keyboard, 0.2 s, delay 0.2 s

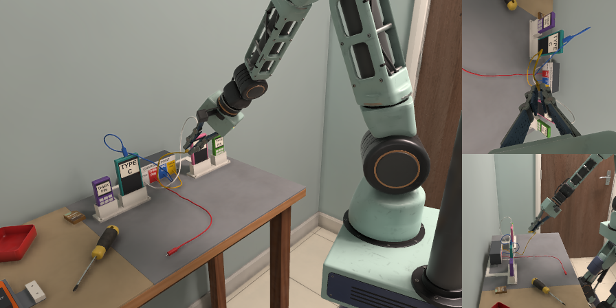R -128 405 965, -59 72 37, -67 -69 29, 8. Camera 574, -2 41 91, 100 4 0

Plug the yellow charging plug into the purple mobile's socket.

> a36 r12 s21 k8 e13 j8 x8
